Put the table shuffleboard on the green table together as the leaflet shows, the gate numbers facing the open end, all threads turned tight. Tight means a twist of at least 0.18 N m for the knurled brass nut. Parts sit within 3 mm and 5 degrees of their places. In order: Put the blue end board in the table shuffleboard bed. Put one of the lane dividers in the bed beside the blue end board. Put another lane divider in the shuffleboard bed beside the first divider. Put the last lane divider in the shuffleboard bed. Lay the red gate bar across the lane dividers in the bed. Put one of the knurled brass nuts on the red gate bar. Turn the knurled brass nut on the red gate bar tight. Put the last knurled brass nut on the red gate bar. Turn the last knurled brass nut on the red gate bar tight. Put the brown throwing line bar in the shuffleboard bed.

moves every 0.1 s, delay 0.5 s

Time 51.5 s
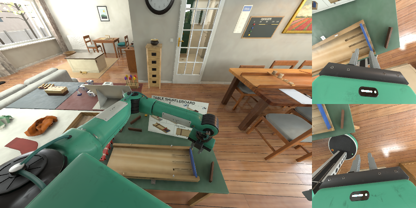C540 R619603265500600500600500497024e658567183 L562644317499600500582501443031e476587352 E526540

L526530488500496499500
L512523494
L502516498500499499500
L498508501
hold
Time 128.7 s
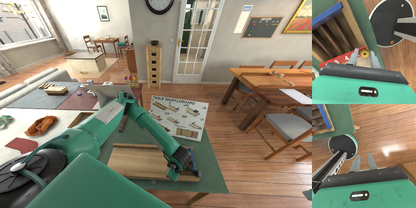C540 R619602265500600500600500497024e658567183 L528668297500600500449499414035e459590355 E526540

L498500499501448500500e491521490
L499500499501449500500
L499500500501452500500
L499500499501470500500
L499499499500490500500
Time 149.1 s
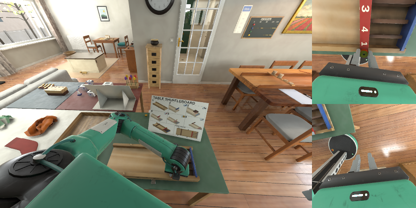C540 R619603265500600500600500497024e658567184 L528669297500600500593500463025e449611346 E526540

L498499501499552500500
L498499501499552500500e512475508
L498499501500552500500
L498499502500552500500
L498499502500552500500
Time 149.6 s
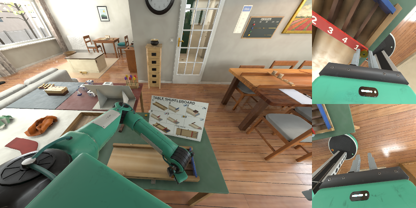C540 R619603265500600500600500497024e658568184 L528669297500600500531500405025e453601351 E526540

L498499502500552500500e514475505
L498499502500552500500
L499498503500551501500
L499498503500552501500
L499498503500552500500e516473501
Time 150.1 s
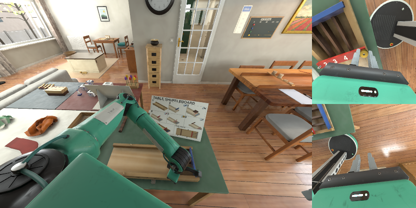C540 R619603265500600500600500497024e658568184 L528669296500600500438500422025e460589355 E526540

L499498503501552500500
L500498503501552500500
L500498503500552500500
L499498502500552500500e517475497
L499498502501549499500
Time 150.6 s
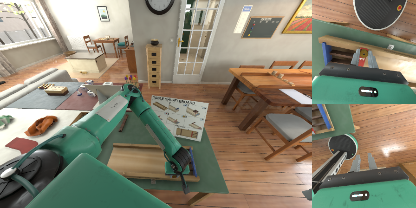C540 R619603265500600500600500497024e658568184 L528669296500600499402500518025e469574357 E526540

L499498502501532500500
hold
hold
hold
L497498502501501500515
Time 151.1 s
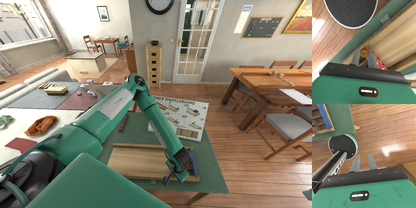C540 R619602265500600500600500497024e658567184 L528668296500600499450500586025e476564356 E526540

hold
hold
L499500499500500500500
hold
hold
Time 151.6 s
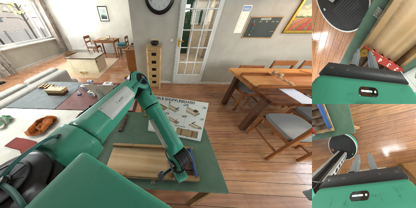C540 R618602265500600500600500497024e658568184 L528668297500600500467500594037e478560355 E526540

L499499499
hold
hold
Le495508501
Le483524504
